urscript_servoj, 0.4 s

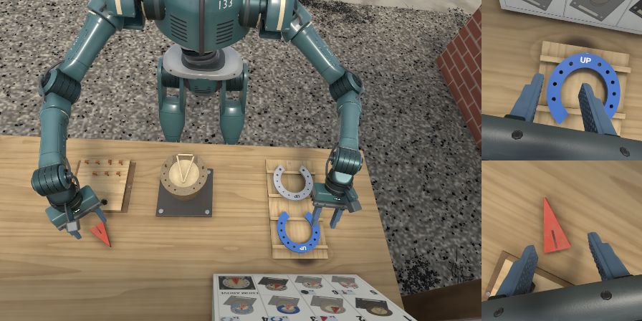R joints 56 32 -44 62 -123 85 -24, 612 -287 58, 18 13 -98, 64 -77 1, 62. L joints 50 48 -43 79 -124 73 14, 610 362 101, 45 -5 -89, -9 -100 1, 44. Torso joints 439. Base. Camera 896 26 913, -51 11 -85, 3 99 11
servoj([0.9818, 0.5573, -0.7687, 1.0801, -2.1404, 1.4873, -0.4145]) # right
rq_move(110) # right
servoj([0.8797, 0.8309, -0.7433, 1.3848, -2.1695, 1.2745, 0.2428]) # left
rq_move(153) # left
set_torso([0.439])
set_base([0.000, 0.000, 0.0000])

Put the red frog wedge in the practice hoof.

servoj([0.9381, 0.5666, -0.7759, 1.1120, -2.1429, 1.4589, -0.4050]) # right
